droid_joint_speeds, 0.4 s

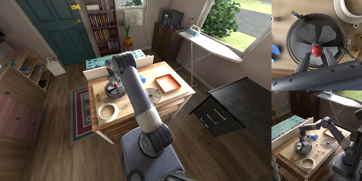R joints -8 60 56 0 64 165, 644 86 142, 0 0 -100, -39 92 0, 47. Torso joints 578. Base. Head -22 52. Camera 12 126 796, 57 -23 -79, -37 -93 0

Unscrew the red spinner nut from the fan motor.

[0.00, 0.08, 0.01, 0.00, -0.09, 0.00, 0.58, 0.000, 0.000, 0.000, 0.000, 0.00, 0.00]
